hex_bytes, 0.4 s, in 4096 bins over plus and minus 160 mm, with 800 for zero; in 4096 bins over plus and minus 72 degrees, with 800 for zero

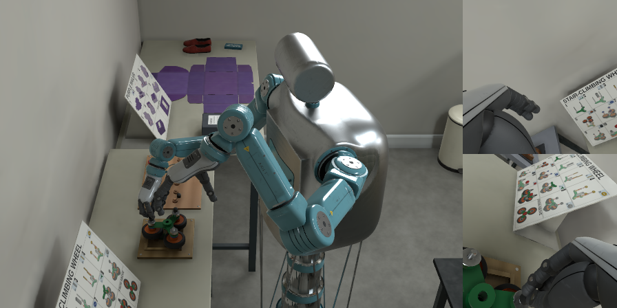R -264 1332 1539, -1 100 0, -51 -1 -86, 0, tips 15 44 123, 26 48 125, 7 48 123. L -93 844 1017, 0 100 0, 96 0 29, 96, tips 15 12 123, 21 -106 124, 4 -106 125. Base. Camera 1437, 0 58 82, 100 0 0

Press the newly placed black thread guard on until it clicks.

8037FE79F807805800FFF800800800800800800800800800800800800800800800000800800800800800800800800800800800800
